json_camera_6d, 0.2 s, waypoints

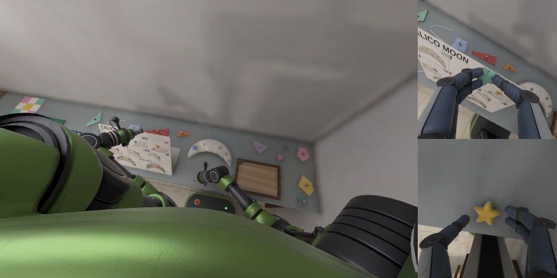R -22 250 936, -1 34 94, 100 -5 3, 62, tips 0 -40 145, 12 38 146, -12 39 147. L -363 -32 741, -4 -17 98, 97 -25 0, 14, tips 0 16 145, 12 -15 146, -12 -15 146. Base. Head 11 64. Camera 985, 0 -44 -90
{"right": {"position": [-0.022, 0.250, 0.936], "rotation": [-0.061, -0.938, 0.341, 0.998, -0.055, 0.028], "gripper": 0.062, "thumb": [0.000, -0.040, 0.145], "index": [0.012, 0.038, 0.146], "middle": [-0.012, 0.039, 0.147]}, "left": {"position": [-0.363, -0.032, 0.741], "rotation": [-0.243, -0.953, -0.178, 0.969, -0.246, -0.005], "gripper": 0.014, "thumb": [0.000, 0.016, 0.145], "index": [0.012, -0.015, 0.146], "middle": [-0.012, -0.015, 0.146]}, "base": [0.000, 0.000, 0.000], "head": [0.193, 1.119]}

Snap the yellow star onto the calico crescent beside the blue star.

{"right": {"position": [-0.022, 0.257, 0.949], "rotation": [-0.061, -0.938, 0.341, 0.998, -0.054, 0.028], "gripper": 0.062, "thumb": [0.000, -0.040, 0.145], "index": [0.012, 0.039, 0.146], "middle": [-0.012, 0.039, 0.146]}, "left": {"position": [-0.363, -0.032, 0.741], "rotation": [-0.243, -0.953, -0.178, 0.969, -0.246, -0.004], "gripper": 0.000, "thumb": [0.000, 0.003, 0.140], "index": [0.012, -0.001, 0.140], "middle": [-0.012, -0.004, 0.142]}, "base": [0.000, 0.000, 0.000], "head": [0.193, 1.119]}
